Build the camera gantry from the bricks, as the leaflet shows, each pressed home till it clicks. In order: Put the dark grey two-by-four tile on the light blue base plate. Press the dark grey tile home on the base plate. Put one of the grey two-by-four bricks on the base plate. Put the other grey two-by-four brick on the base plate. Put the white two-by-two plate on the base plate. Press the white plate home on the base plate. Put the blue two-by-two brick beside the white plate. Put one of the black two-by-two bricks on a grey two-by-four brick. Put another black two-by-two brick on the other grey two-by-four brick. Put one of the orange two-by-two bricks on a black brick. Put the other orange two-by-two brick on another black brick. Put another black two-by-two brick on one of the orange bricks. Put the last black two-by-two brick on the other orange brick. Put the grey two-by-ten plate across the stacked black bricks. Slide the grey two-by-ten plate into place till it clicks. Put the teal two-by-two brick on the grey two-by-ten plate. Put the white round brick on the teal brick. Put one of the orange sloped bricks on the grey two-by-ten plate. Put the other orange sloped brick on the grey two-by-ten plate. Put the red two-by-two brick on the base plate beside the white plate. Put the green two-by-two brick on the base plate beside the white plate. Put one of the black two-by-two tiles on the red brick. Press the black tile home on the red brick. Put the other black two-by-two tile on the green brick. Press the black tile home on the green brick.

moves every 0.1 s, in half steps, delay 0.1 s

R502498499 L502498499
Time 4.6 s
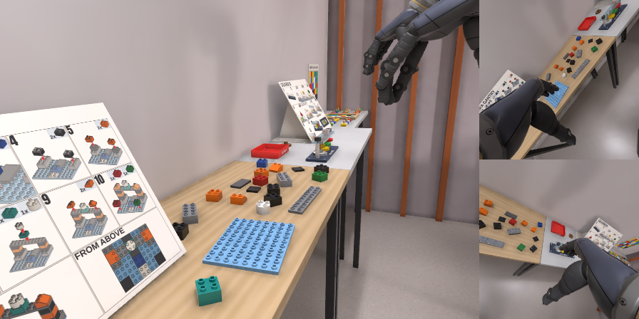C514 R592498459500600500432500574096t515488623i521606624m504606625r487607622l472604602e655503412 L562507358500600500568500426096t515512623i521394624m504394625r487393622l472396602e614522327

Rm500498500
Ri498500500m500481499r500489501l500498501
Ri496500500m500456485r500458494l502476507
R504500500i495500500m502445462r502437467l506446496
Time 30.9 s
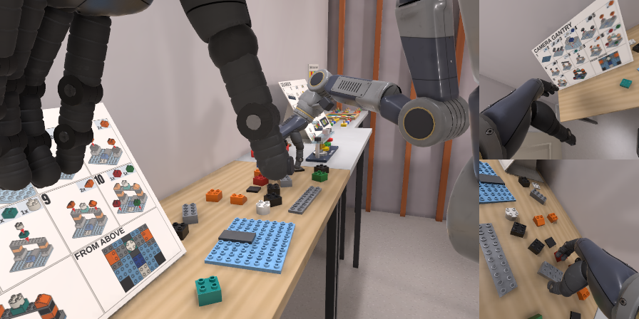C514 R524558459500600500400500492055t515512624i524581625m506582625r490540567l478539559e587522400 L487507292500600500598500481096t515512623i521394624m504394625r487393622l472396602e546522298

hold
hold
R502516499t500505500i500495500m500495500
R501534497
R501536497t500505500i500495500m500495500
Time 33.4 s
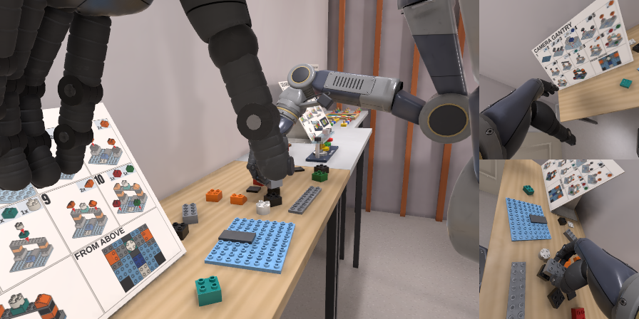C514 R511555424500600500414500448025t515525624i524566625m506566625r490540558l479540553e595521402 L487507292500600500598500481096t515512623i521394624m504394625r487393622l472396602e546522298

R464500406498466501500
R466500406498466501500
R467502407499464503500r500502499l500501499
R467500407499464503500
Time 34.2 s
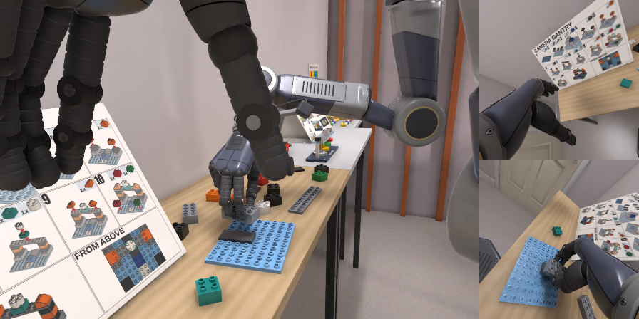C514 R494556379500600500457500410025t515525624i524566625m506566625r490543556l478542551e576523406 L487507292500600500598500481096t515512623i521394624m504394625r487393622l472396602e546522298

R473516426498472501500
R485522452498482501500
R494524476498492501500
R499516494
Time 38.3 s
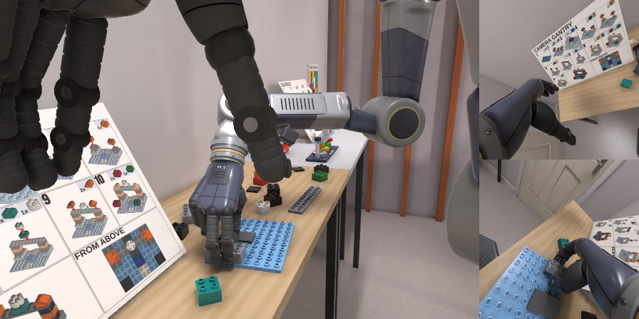C514 R490565368500600500471500404029t515523624i524567625m506567625r490543556l478542551e569523405 L487507292500600500598500481096t515512623i521394624m504394625r487393622l472396602e546522298

R490446518500512500500t500489500i500512500m500512500r500500503l500498504
R481448535500524500500i500512500m500513500r500499504l500499503
R477464546500532500500i500509500r500498507l501498506
R475484551500536500500t500498500l500500503
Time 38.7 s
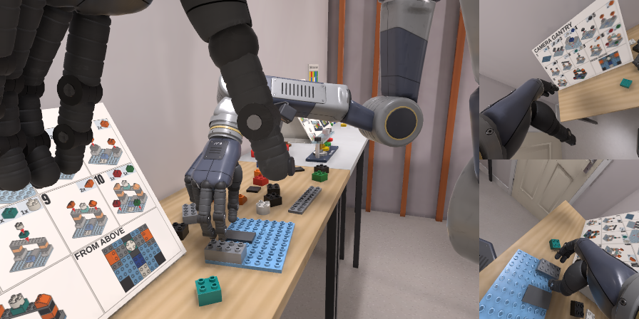C514 R488555372500600500462500408049t515514624i524578625m506578625r490542559l478540554e568522404 L487507292500600500598500481096t515512623i521394624m504394625r487393622l472396602e546522298

R473496552500536500500r500500503l500500503e501500493
R473498552500536500500r500500502l500500502
R475498551500534500500r500500502
R474500554500536500500
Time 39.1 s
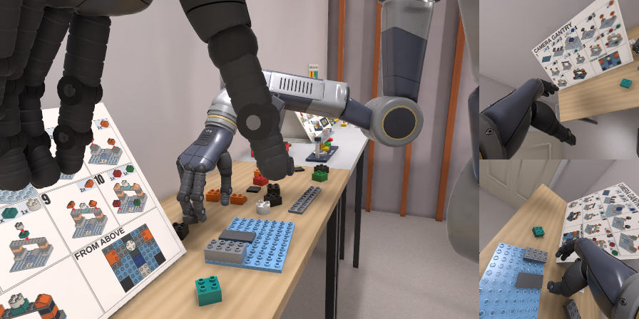C514 R481553383500600500438500421055t515512624i524581625m506582625r490541564l478540558e568522404 L487507292500600500598500481096t515512623i521394624m504394625r487393622l472396602e546522298

R475500551500536500500r500499501l501500501
R475500551501536502500r500499501
R475500551501536502500
R474500549500534500500l500499501
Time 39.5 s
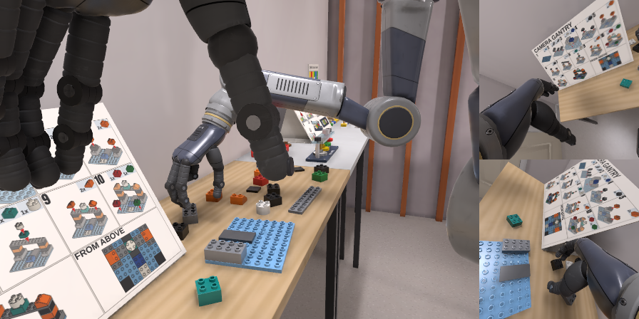C514 R475553394500600500419500441055t515512624i524581625m506582625r490540566l479540559e568522404 L487507292500600500598500481096t515512623i521394624m504394625r487393622l472396602e546522298

R474500549500534500500
R475502551500536500500
R476508548500534500500
R480514542503528501500
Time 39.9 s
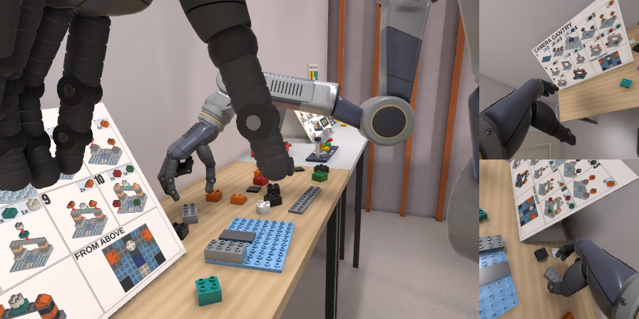C514 R469553405501600499406500465055t515512624i524581625m506582625r490540566l479539560e565522404 L487507292500600500598500481096t515512623i521394624m504394625r487393622l472396602e546522298

R488522527503520501500
R495524513500510500500
R500518504
R501508502
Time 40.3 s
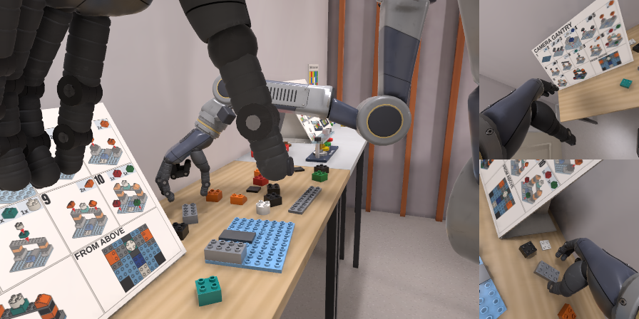C514 R465558412501600500402501480055t515512624i524581625m506582625r490540566l479539560e564522404 L487507292500600500598500481096t515512623i521394624m504394625r487393622l472396602e546522298

R502502499501500502500
R502500499
hold
hold
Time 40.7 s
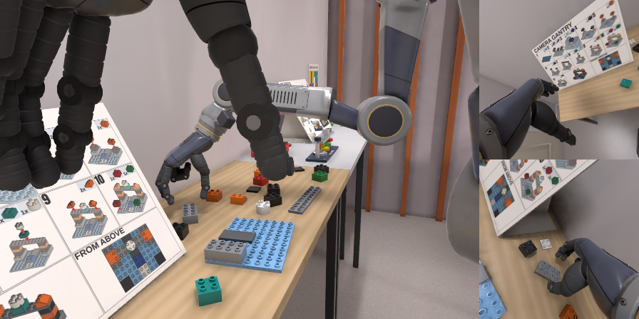C514 R465559412500600500402500481055t515512624i524581625m506582625r490540566l479539560e564522404 L487507292500600500598500481096t515512623i521394624m504394625r487393622l472396602e546522298

hold
R504514500t500505500i500495500m500495500
R508530499
R505536498t500505500i500495500m500495500
R504530498t500504500i500495500m500495500
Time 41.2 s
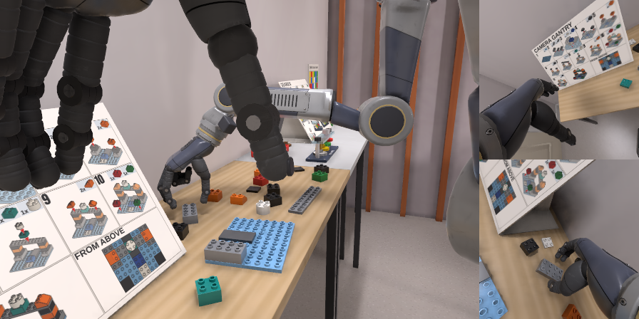C514 R466562412500600500402500481048t515515624i524578625m506578625r490540566l479539560e565522404 L487507292500600500598500481096t515512623i521394624m504394625r487393622l472396602e546522298

R502516499t500504500i500495500m500495500
Rt500504500i500495500m500495500
Rt500504500i500495500m500495500
Rt500504500i500495500m500495500
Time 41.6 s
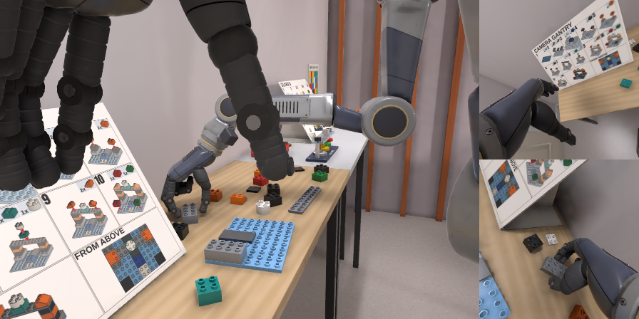C514 R466567412500600500402500480037t515520624i524572625m506572625r490540566l479539560e566522404 L487507292500600500598500481096t515512623i521394624m504394625r487393622l472396602e546522298

R503500501t500504500i500495500m500495500
Rt500505500i500495500m500495500
Rt500501500i500499500m501500500
R503496501t501513497i499494498m500495498r500501499l500501499
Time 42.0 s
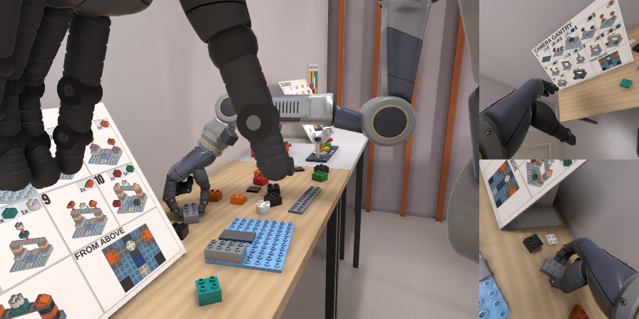C514 R466567412500600500402500480029t515523625i524566626m506567626r490540566l479539560e566522404 L487507292500600500598500481096t515512623i521394624m504394625r487393622l472396602e546522298

R503478501t502526492i498488496m499489495r500500497l501500497
R504456498500498500500t504535486i497483494m499484493l501500497
R513446494500486500500t504533487r500500497l501500497
R525450491500476500500t504533487i498481494m500483493r500500497l501500497
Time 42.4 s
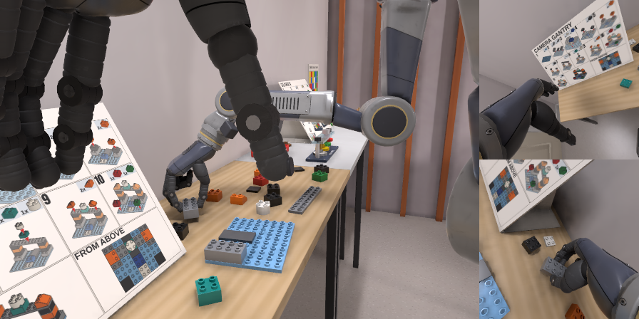C514 R466562412500600500402500480026t515526624i523566625m506567625r490540564l479539557e566522404 L487507292500600500598500481096t515512623i521394624m504394625r487393622l472396602e546522298

R534468489500468500500t503533487r500500497
R538486487500464500500m499483493r500500497l500500498
R538496487500464500500
R535500486500466500500r500501497l500501498
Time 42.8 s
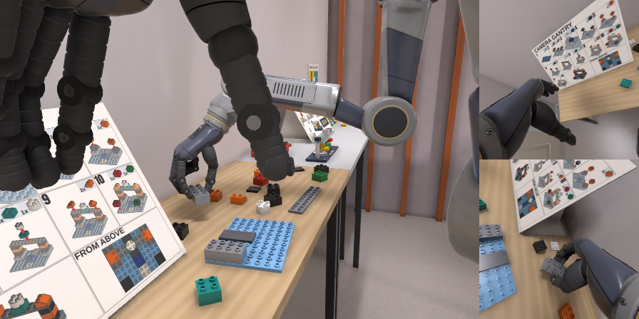C514 R473555409500600500409500458025t515526624i524566625m507567625r490540560l479539554e567522405 L487507292500600500598500481096t515512623i521394624m504394625r487393622l472396602e546522298

R535502486499466498500
R537502485499464498500
R537502485498464501500t504533487r499501499l500501499
R537502485498464501500
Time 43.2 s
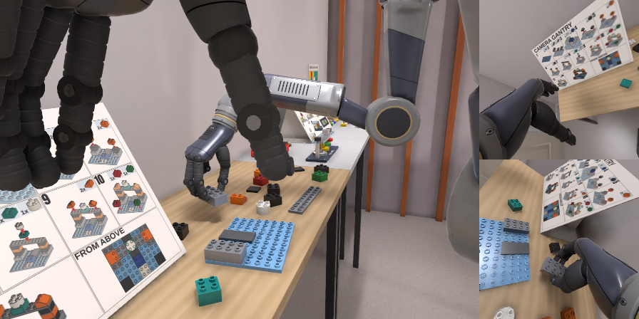C514 R480555406500600500424500435025t515526624i524566625m506567625r491541558l479540552e569523405 L487507292500600500598500481096t515512623i521394624m504394625r487393622l472396602e546522298

R538500487499464498500
R538500487499466498500r500501499l500501499
R537502485500466500500
R537504485500466500500
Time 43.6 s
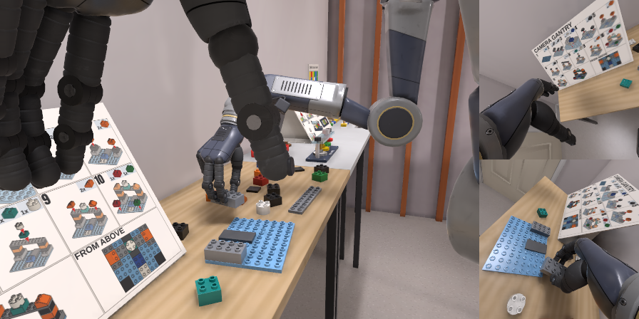C514 R490555402500600500447500415025t515526624i524566625m506566625r490542557l478542551e571523405 L487507292500600500598500481096t515512623i521394624m504394625r487393622l472396602e546522298

R534510489500468500500
R530518489500470500500
R521524493499480498500
R512526497499490498500
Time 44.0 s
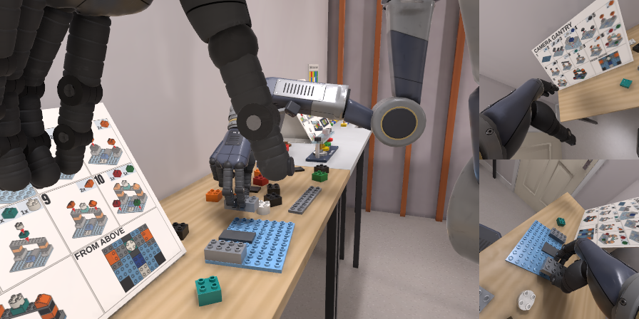C514 R496558400499600500466500406025t515526624i524566625m506566625r490542556l478542551e572523406 L487507292500600500598500481096t515512623i521394624m504394625r487393622l472396602e546522298

R506518499
R502508499
R502502499
hold
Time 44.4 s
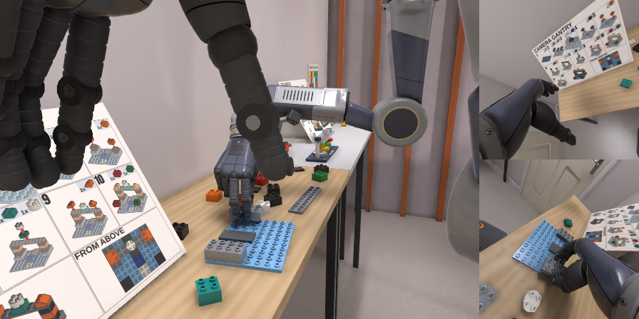C514 R497562399500600500471500404025t515526624i524566625m506566625r490542556l478542551e573523406 L487507292500600500598500481096t515512623i521394624m504394625r487393622l472396602e546522298

hold
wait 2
R500504500500502500500
R502508499501506502500
R501510497
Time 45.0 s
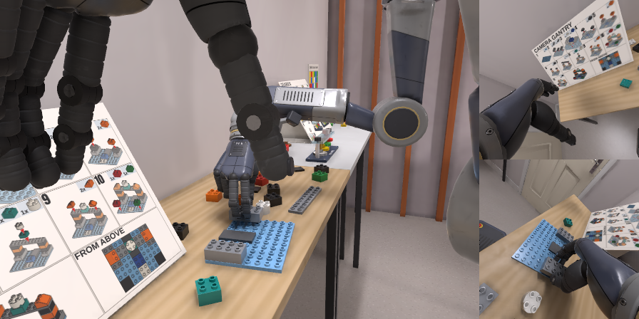C514 R497563399500600500469500405025t515526624i524566625m506566625r490542556l478542551e573523406 L487507292500600500598500481096t515512623i521394624m504394625r487393622l472396602e546522298

R503508497
R504504498t505533487r500501499
R507502501
R505502506
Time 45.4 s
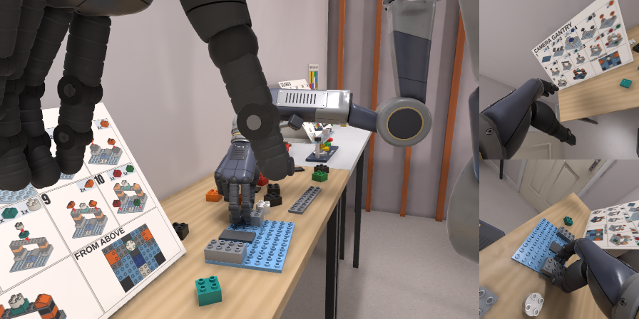C514 R497564399500600500468500405025t515526624i524566625m506566625r490543556l478542551e575523406 L487507292500600500598500481096t515512623i521394624m504394625r487393622l472396602e546522298

R501502508
R496502506
R494502501
R498502496
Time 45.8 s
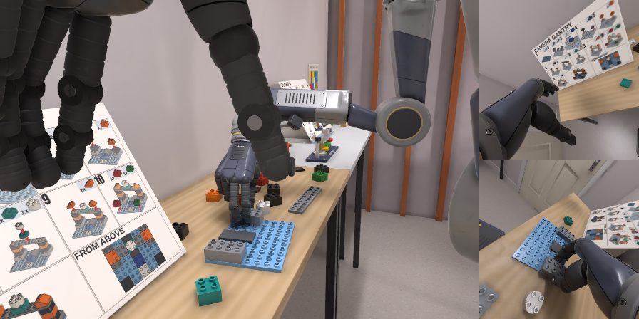C514 R497564400500600500468500405025t516526624i524566625m506566625r490543556l478542551e574523406 L487507292500600500598500481096t515512623i521394624m504394625r487393622l472396602e546522298

R504502494
R505502498
R507506501
R505518502
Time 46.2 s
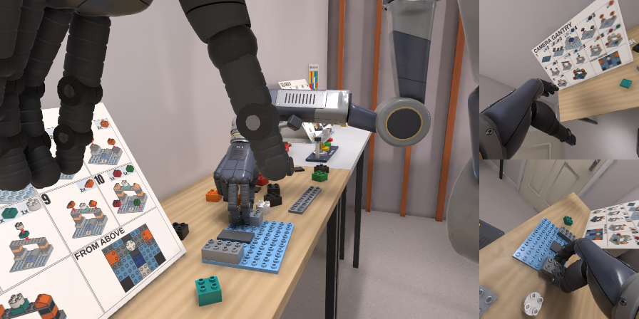C514 R497564399499600500468500405025t516525624i524566625m506566625r490543556l478542551e574523406 L487507292500600500598500481096t515512623i521394624m504394625r487393622l472396602e546522298

R505528502
R505528502t503534487i497483494
hold
hold
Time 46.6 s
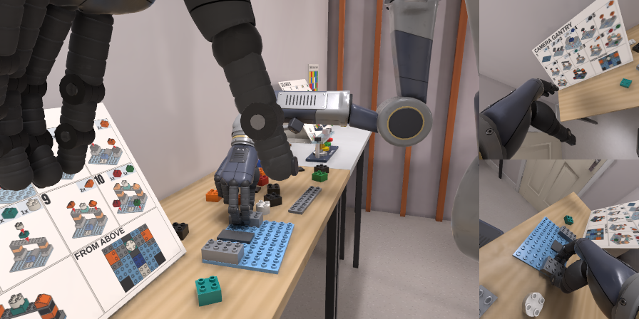C514 R497566399499600500468499405025t515525624i523565625m506566624r490543556l478542551e574523406 L488507292500600500598500481096t515512623i521394624m504394625r487393622l472396602e547522298

R503510503t502518495i499491497m500492497
R503500503t501500500i501500500m500499500
R503498503t500498500i500501500m500501500
R505494502t500497500i500502500m500502500
R505474502t500497500i500503500m500503500
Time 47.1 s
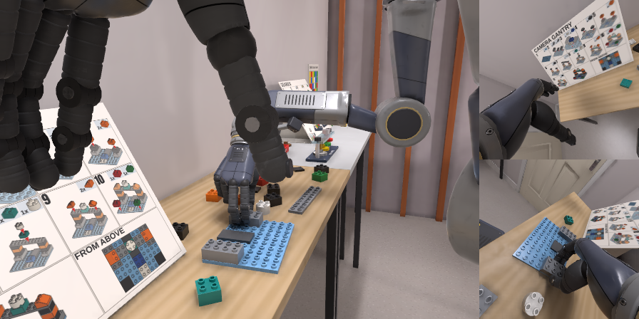C514 R497565399500600500468500405029t516523624i524567625m506567625r490543556l478542551e574523406 L487507292500600500598500481096t515512623i521394624m504394625r487393622l472396602e546522298

R503454501t500493500i500508500m500508500r500499502l500499501
R502452499t500495500m500507500r500498506l501497503
R502464499r500499504l500499504
R500480500t499500500r500499503l500499503
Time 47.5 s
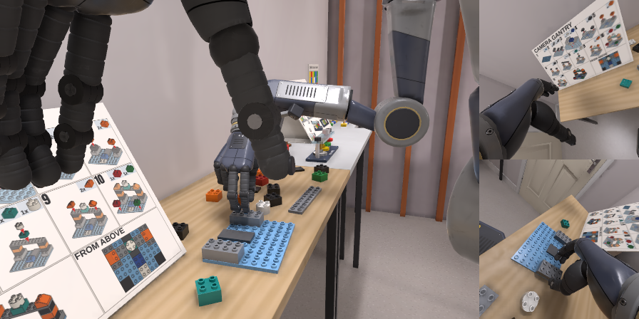C514 R497558399499600500468500405042t516517624i524574625m506574625r490541558l478540552e573523406 L487507292500600500598500481096t515512623i521394624m504394625r487393622l472396602e546522298

Rr500499505l500501504
Rt500501500
Rt500501500r500500504
Rm500500501r500500501l500500501
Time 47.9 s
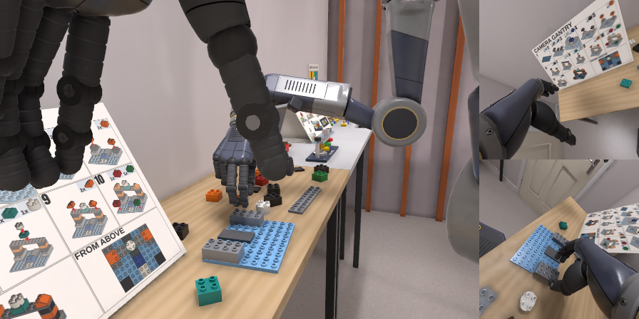C514 R497555399500600500468500405043t515517624i524575625m506575625r490540564l478540557e573523406 L487507292500600500598500481096t515512623i521394624m504394625r487393622l472396602e546522298

Rt500497501i499505501m499496499l500499501
Rt500488502i497515502m499481487
Rt500478500i495522500m499473471
Rt500475498i494521498m500475456r500500501l501500501
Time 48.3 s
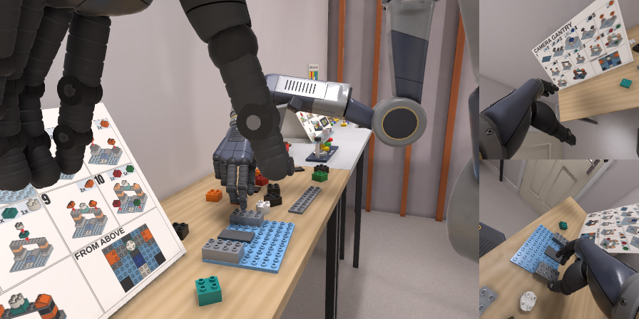C514 R497555399500600500468500405049t515510626i522586627m506562617r490540565l478540558e572523406 L487507292500600500598500481096t515512623i521394624m504394625r487393622l472396602e546522298

Rt500482497i494515497m501487468
hold
Rm500499494l500499500
Rm500500495
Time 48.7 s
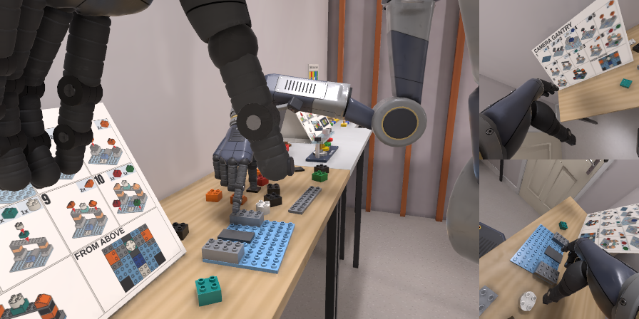C514 R497555399500600500468500405070t515488623i515605624m506543579r490540566l479540559e572523406 L487507292500600500598500481096t515512623i521394624m504394625r487393622l472396602e546522298

hold
hold
hold
R486500513500502500500t500511501i500494501
R468500526500504500500t500516501i500488501
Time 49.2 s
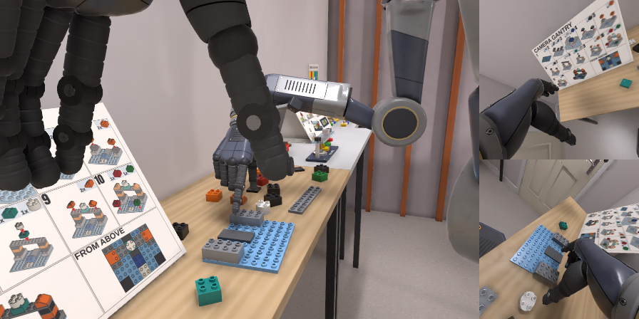C514 R497555399500600500468500405071t515488623i515604624m506543574r490540566l479539559e572523406 L487507292500600500598500481096t515512623i521394624m504394625r487393622l472396602e546522298

R450502536500506500500t500515497i500488500
R436502542500508500500t500512491
R424502541500510500500t501513484i500491488e421480505
R416504533500510500500t501509486i501488482
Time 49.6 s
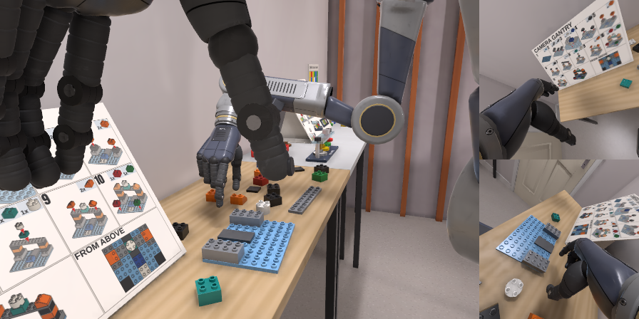C514 R486556406500600500464500407045t515507621i515590625m506543574r490540566l479539559e561521407 L487507292500600500598500481096t515512623i521394624m504394625r487393622l472396602e546522298

R413504511500510500500i501490485
R414502490501512502500t500503497i500500502
R419502466501512502500t500510498i500495503m500500498r500501498l500501498
R426506452501510502500t500502500i500498498m501500500r500501500l500501500
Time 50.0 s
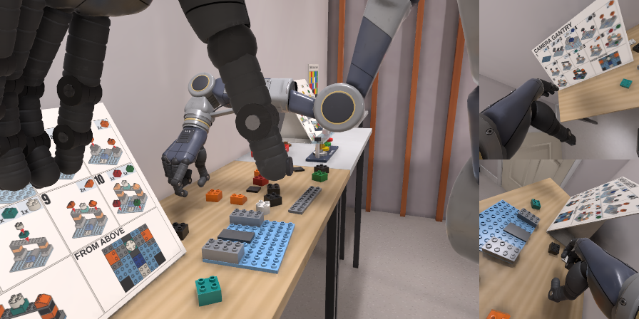C514 R464557409501600499455500411029t516517607i515580613m506543574r490540566l479539559e542513408 L487507292500600500598500481096t515512623i521394624m504394625r487393622l472396602e547522298

R436512450501508502500t500505499i501492493m500500498r500500498l500500499
R447520456501508502500t501507499i502491494m500500497r500500497l500500498
R469524470t500497500i500501498m500500501r500500501l500500501
R490524487t500493501i499506500
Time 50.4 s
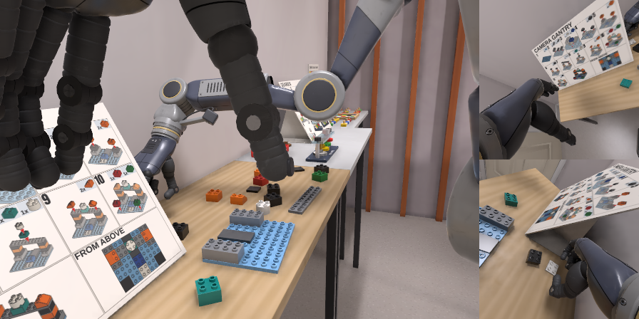C514 R452560400501600500451500413018t516524606i517571607m506543572r490540564l478539558e535509407 L487507292500600500598500481096t515512623i521394624m504394625r487393622l472396602e547522298

R500516496r500500502
R502508499r500500501
hold
hold
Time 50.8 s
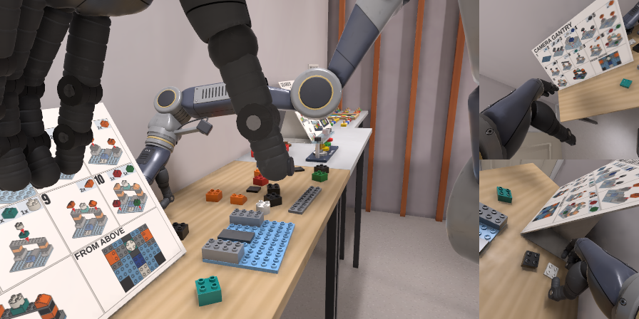C514 R450564398500600500450500413028t516517607i516576607m506543574r490540566l478539559e534509406 L487507292500600500598500481096t515512623i521394624m504394625r487393622l472396602e547522298

hold
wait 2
R503522501500502500500
R502544504
R502544504
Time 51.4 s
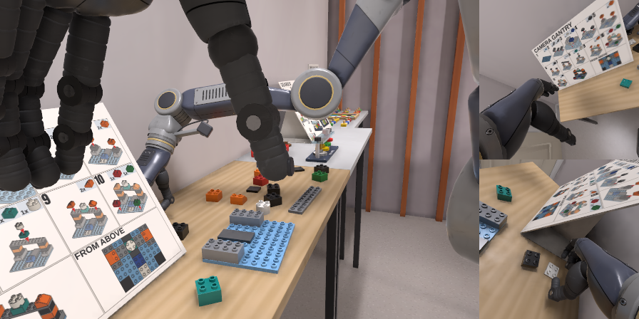C514 R450568398501600500449500414028t516517607i516577607m506543574r490540566l478539559e534508407 L487507292500600500598500481096t515512623i521394624m504394625r487393622l472396602e547522298

R501532502
R502518499
R502504499501500502500
hold
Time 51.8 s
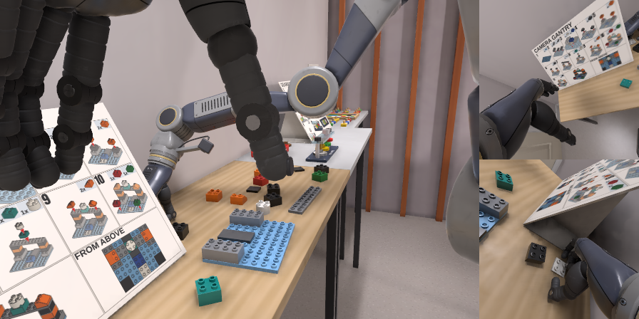C514 R450573398500600500449500414028t517517607i516577607m506543574r490540566l478539559e533508407 L487507292500600500598500481096t515512623i521394624m504394625r487393622l472396602e547522298

hold
Rt500505499i500496500
Rt500506500
Ri500495501
